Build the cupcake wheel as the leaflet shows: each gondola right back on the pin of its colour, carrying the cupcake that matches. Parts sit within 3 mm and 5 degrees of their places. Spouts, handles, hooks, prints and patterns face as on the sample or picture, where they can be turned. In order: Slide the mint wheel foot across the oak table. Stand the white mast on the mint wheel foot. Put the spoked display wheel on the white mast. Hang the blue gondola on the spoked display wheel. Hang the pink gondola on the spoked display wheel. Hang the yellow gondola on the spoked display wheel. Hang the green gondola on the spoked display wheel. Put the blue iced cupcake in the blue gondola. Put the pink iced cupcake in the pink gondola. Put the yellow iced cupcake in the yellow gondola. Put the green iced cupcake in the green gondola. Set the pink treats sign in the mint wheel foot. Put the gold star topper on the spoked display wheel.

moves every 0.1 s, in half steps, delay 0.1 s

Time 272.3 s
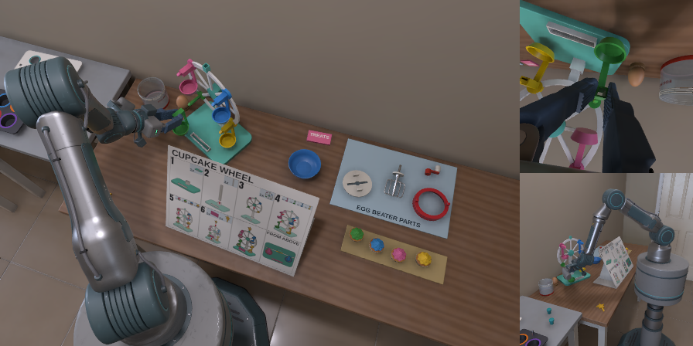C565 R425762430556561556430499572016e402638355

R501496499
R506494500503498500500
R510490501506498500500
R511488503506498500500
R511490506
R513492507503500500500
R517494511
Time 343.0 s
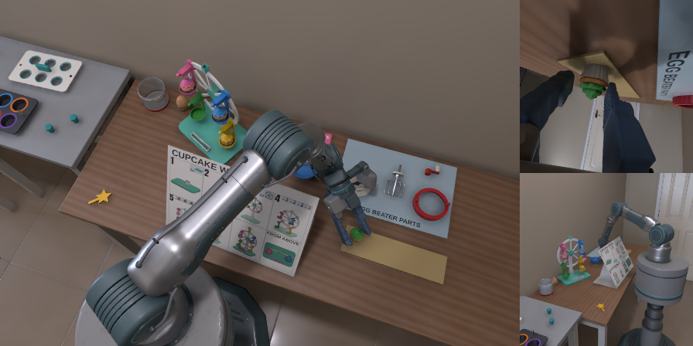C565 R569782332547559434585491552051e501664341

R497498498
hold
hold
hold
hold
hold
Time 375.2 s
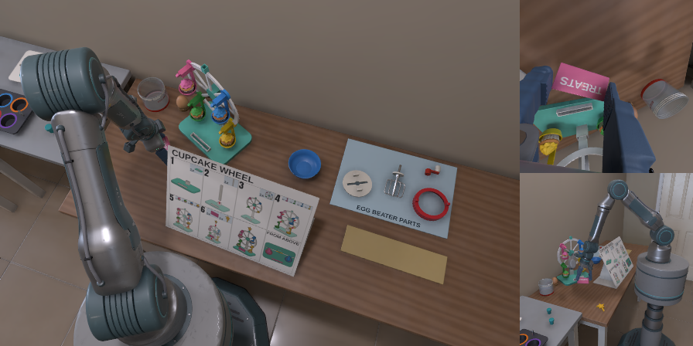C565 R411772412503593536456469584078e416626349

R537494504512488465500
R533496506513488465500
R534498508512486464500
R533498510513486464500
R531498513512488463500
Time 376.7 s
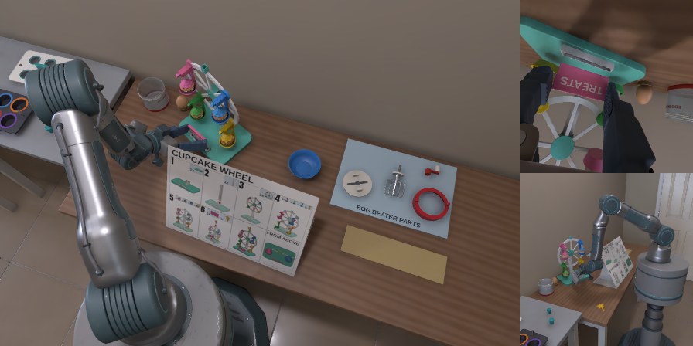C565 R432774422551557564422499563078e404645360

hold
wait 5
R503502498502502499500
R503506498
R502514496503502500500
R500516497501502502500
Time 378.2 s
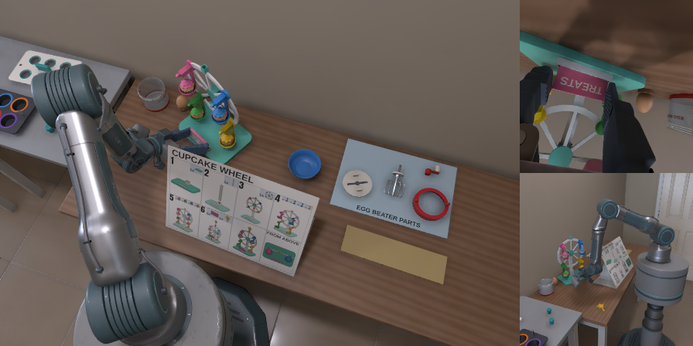C565 R432780422553557563424499565078e403652363

hold
hold
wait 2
R502500499501502502512
R500500500
hold
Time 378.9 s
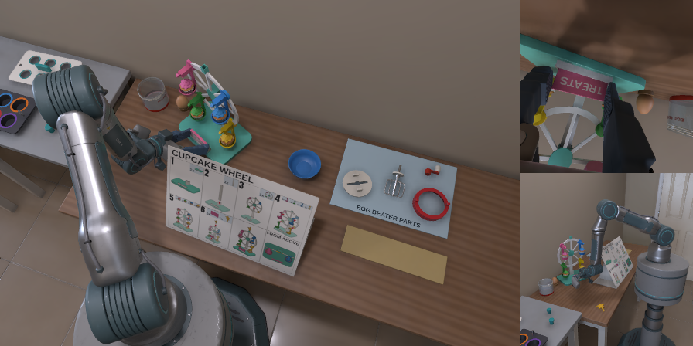C565 R433781422553556563424499565078e403652363

R500498500500500500500
hold
hold
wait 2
R500496497
R497494497
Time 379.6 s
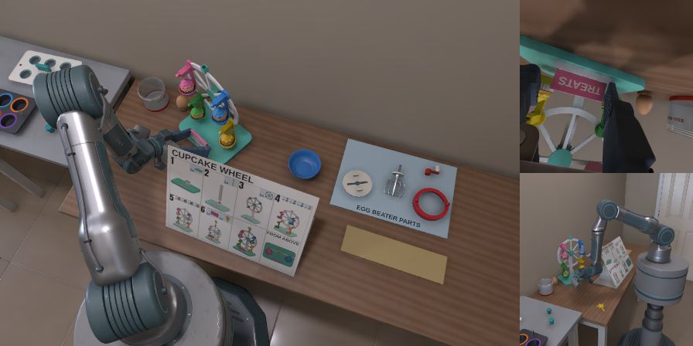C565 R432781423553557563424499565090e403652364

R491490489
R483486483498500501500
R469482469497500505500
R457482458496498511472
R446486448493498519500
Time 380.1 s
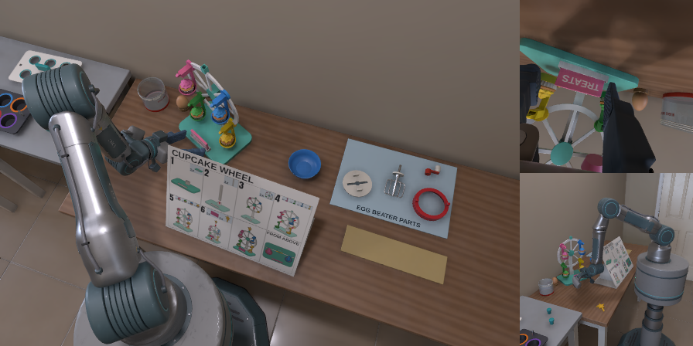C565 R428779418551559562424498565090e401649361

R442492444489500527500
R442496447486502533500
R444500451486504536500
R444500456485506537500
R444500459484506536500
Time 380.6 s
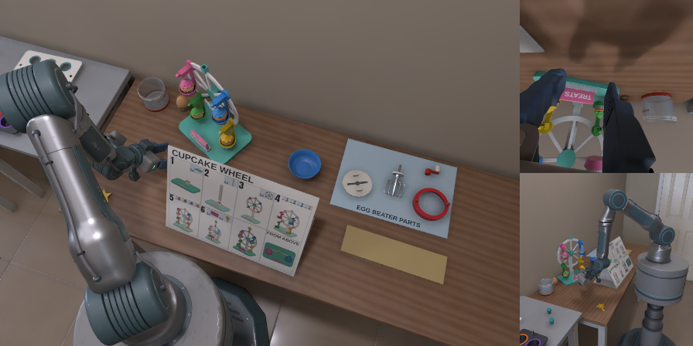C565 R413778406535575556427485566062e397638353

R443500460482508536500
R442500461483508537500
R438498464482510535500
R434498462480510536500
R428496463479510535500
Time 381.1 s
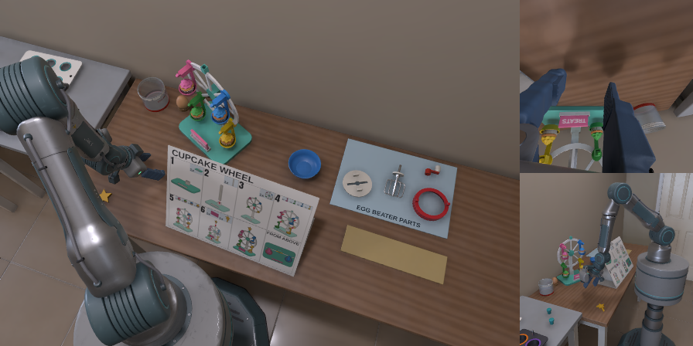C565 R398778397514590542438474574062e398630347

R426496460476508532500
R421496460475508532500
R416496460474506531500
R425494465474504525500
R438492469477504520500
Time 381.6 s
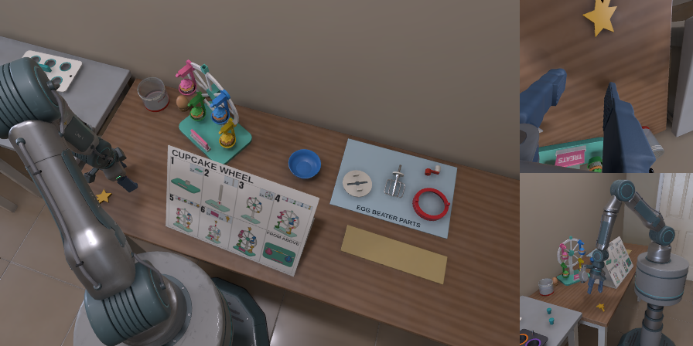C565 R378778387491597523450476583062e397626344

R445492472480504515500
R445490470479502514500
R440488466477502515500
R450488470479502512500
R467490477485502507500
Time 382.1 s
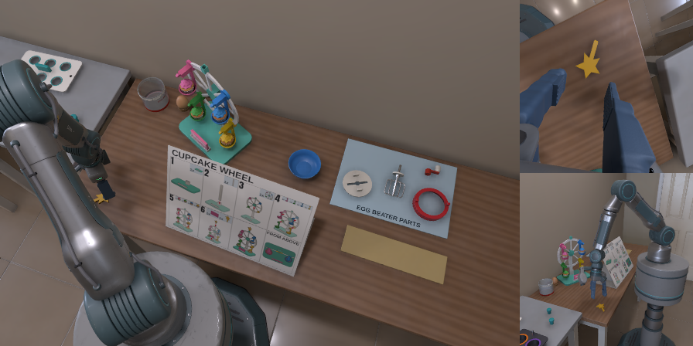C565 R364776379479598505455486588062e395626342

R483492486492500505500
R491494492
R496496495499500502500
hold
hold
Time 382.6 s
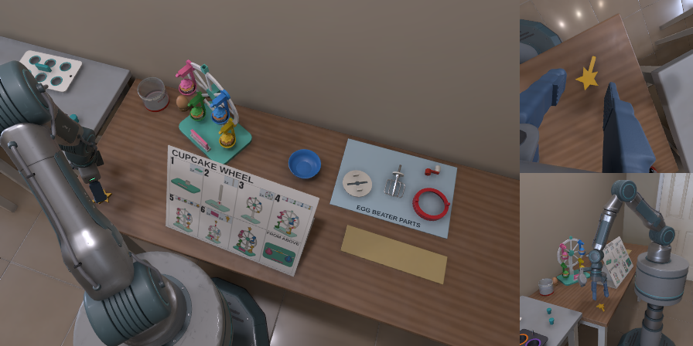C565 R360775377477597500456490589062e394626342

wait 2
R502504497
R504512498
R505526496500502500500
R505536496
R503544495500502500500
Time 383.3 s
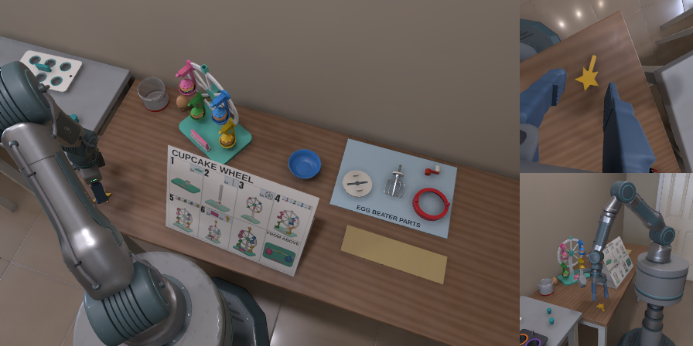C565 R360778377477597500456490589062e393628344

R505546496500502500500
R503538495
R504528493
R503516495
R503508495
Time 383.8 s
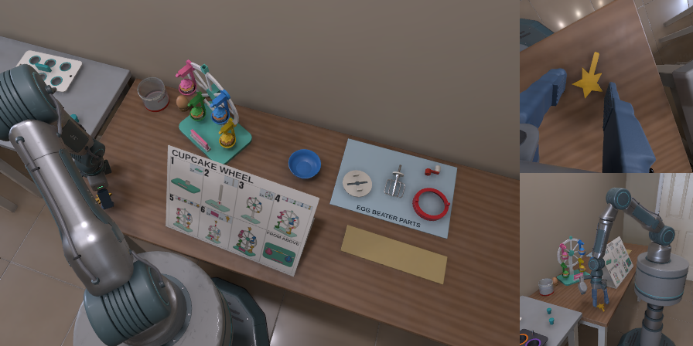C565 R361788376477597499458490590062e390636349

hold
hold
hold
R502498497500500500475
hold
hold
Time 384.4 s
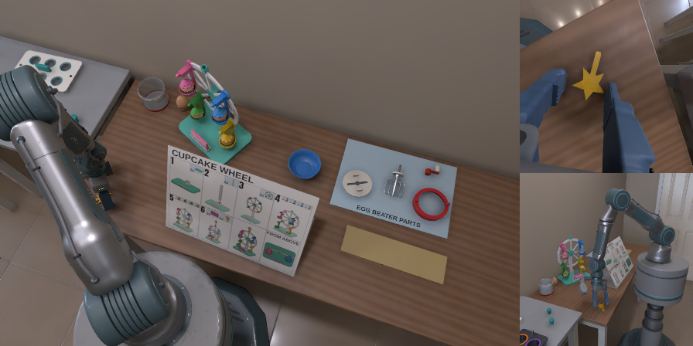C565 R361789376477597500457490590062e390637349

R502498497
hold
R499498497500500500500
hold
hold
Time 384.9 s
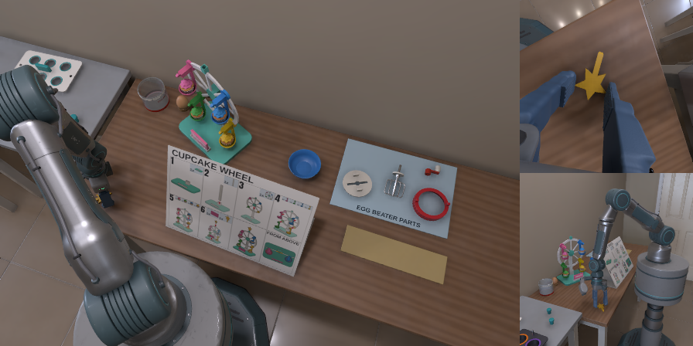C565 R361789376477597499457491590049e390637349

hold
R503492499502500501500
R505482503504500500500
R514466511508498498500
R528454519515496495500
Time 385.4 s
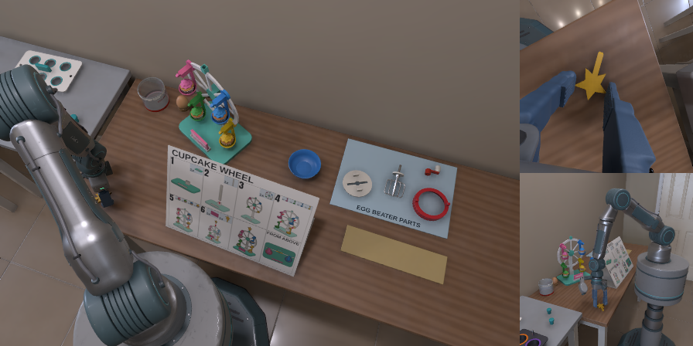C565 R361788376477597500457490590049e391636349

R546440528522492490500
R561430535529490485500
R571422538533490484500
R578422537535490481500
R583422535533490478500
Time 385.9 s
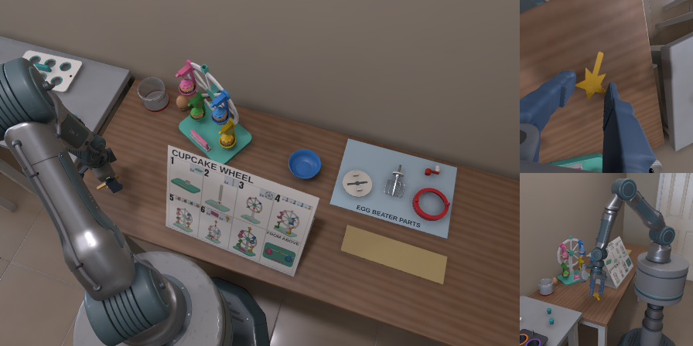C565 R373773384485597518450477584049e398623341

R583420533534490477500
R583420531532492475500
R582418533532494473500
R582416535531494472500
R580414534530496471500
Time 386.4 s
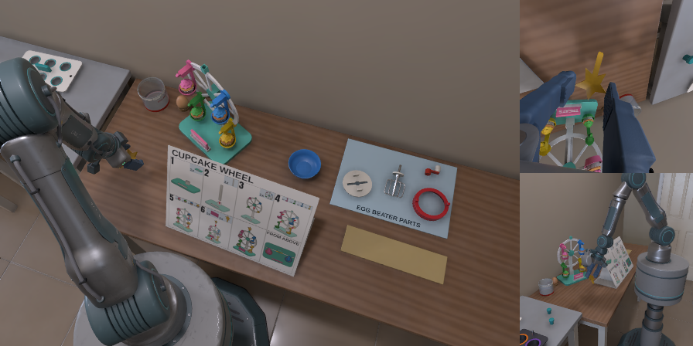C565 R393753394500590544438465571049e408609328

R578412534529496470500
R576412536528498469500
R575410538527500467500
R576410540526500466500
R574410541526502466500
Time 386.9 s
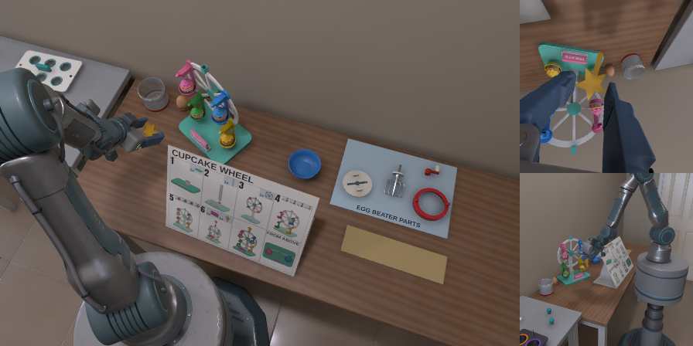C565 R412732403519574565427466560049e415602317

R571412541526504466500
R569412543523506466500
R571414544522506465500
R569418548519508464500
R568422550518512463500
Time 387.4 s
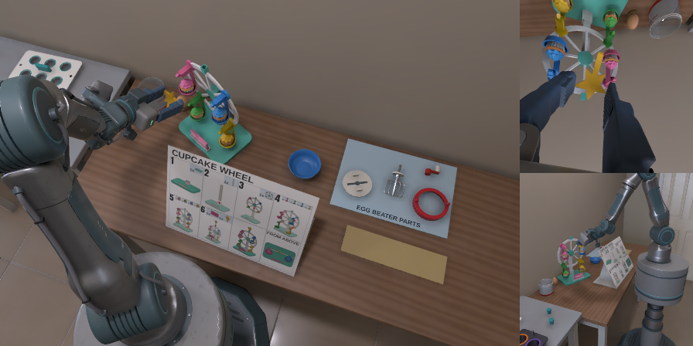C565 R430710414539551576420477556049e419599313

R565430552516514464500
R563438556516514464500
R556452557513514467500
R548464551510512472500
R533478538507508481500
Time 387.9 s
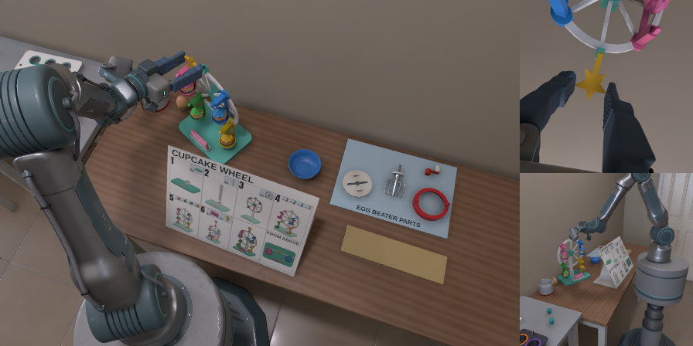C565 R446694428559526576422494563049e420603322

R520488523504504489500
R508494509502502493500
R505496503500502497500
hold
hold
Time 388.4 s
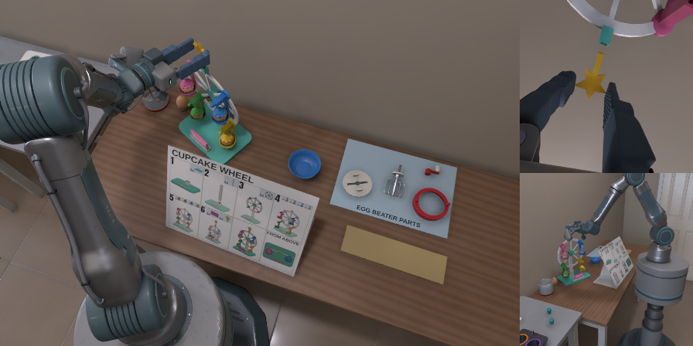C565 R451692435565518574425500566049e420607328

hold
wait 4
R499500496
R498502494
R496506493502498499500
R498508491
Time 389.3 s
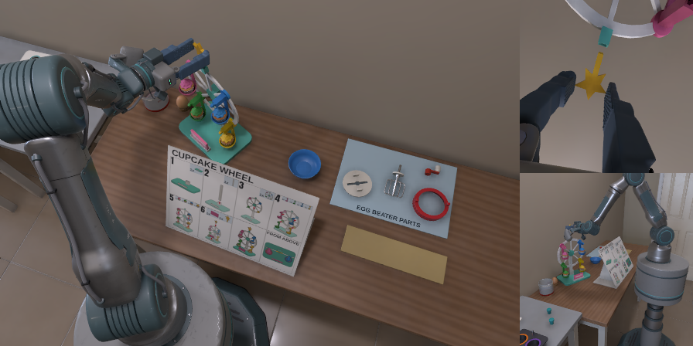C565 R451692434565518574425500566049e419607328

R499510493
R499512496
R500516497
R500520497
R502522496
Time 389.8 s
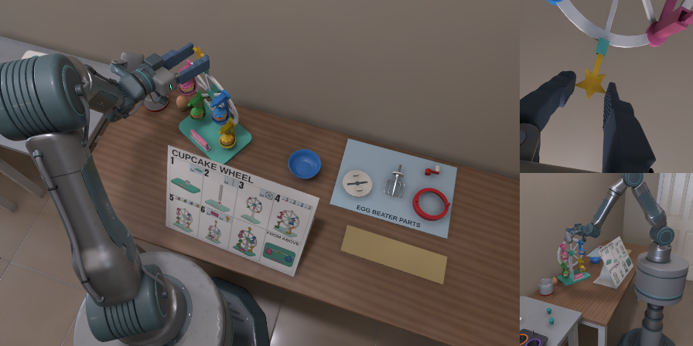C565 R450696434565517574425500566049e419609330

R502524496501500502500
R502522499501500502500
R502516499
hold
R503512497
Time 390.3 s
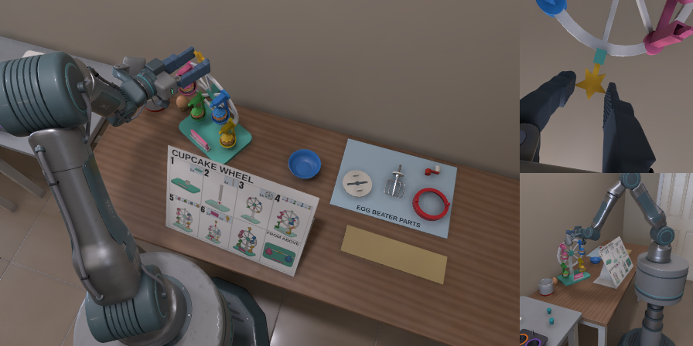C565 R450699434565515574425500566049e418611334

hold
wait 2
R502506496
R502502496498500504513
R502500496
hold
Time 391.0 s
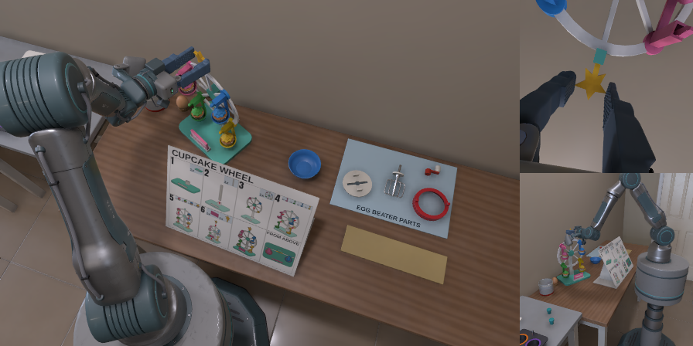C565 R450699434565516574425501566049e418611334

hold
hold
R500496497
hold
hold
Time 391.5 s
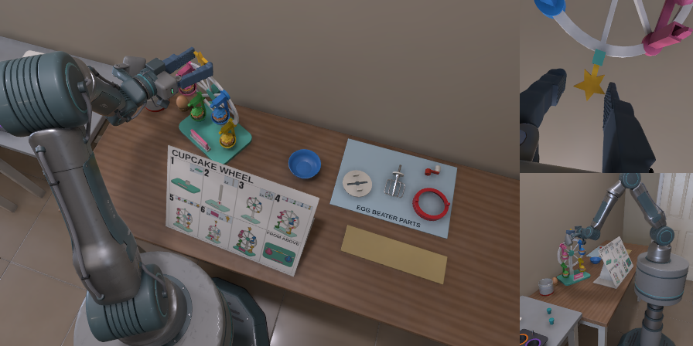C565 R450699434565517574425500566062e418611333

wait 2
R500496497
R495496494
R488494489
R479488476
R474482459
R467470439
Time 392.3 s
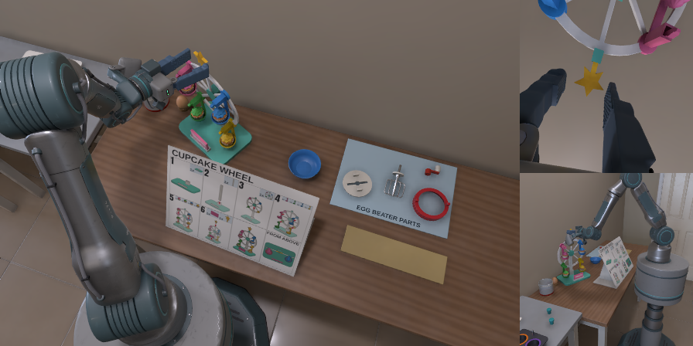C565 R447698431565517574425500566062e417610332

R465462427500500500528
R470456426
R478460433
R485470450
R492480468
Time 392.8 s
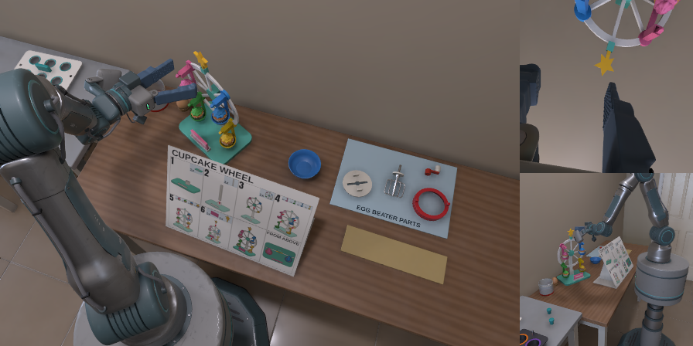C565 R439690415564517574424500565090e415602317

R497490484
hold
hold
hold
hold
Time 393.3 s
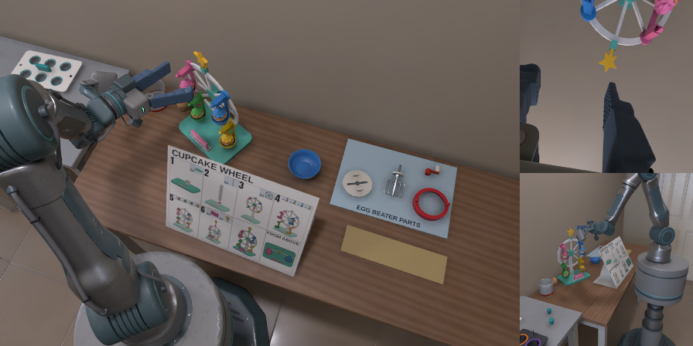C565 R438688412565517574425500566090e415600313

hold
hold
hold
hold
hold
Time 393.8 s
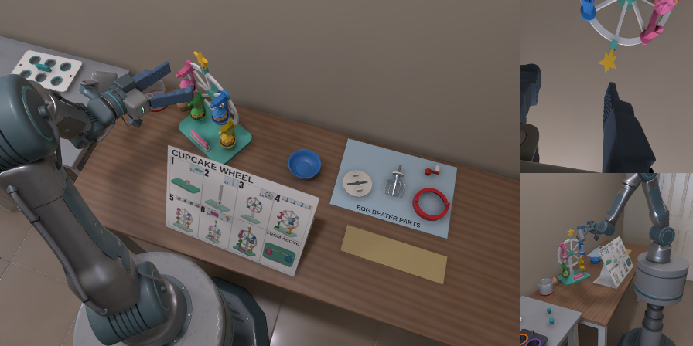C565 R438688412565517574425500566090e415600313

done
